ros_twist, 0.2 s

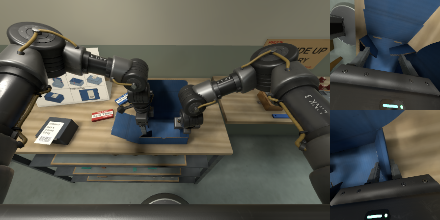R 485 -97 36, 35 -1 -94, 0 -100 1, 28. L 477 94 82, -1 1 -100, 100 -1 -1, 82. Base. Head 0 52. Camera 122 -1 640, 62 0 -79, 0 -100 0

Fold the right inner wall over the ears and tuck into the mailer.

right_twist: {linear: {x: 0.001, y: -0.053, z: -0.009}, angular: {x: 0.00, y: 0.01, z: 0.01}}
right_gripper: {position: 0.019}
left_twist: {linear: {x: 0.000, y: 0.002, z: 0.002}, angular: {x: 0.00, y: 0.00, z: 0.00}}
left_gripper: {position: 0.082}
cmd_vel: {linear: {x: 0.000, y: 0.000}, angular: {z: 0.01}}
head: {pan: 0.00, tilt: 0.00}
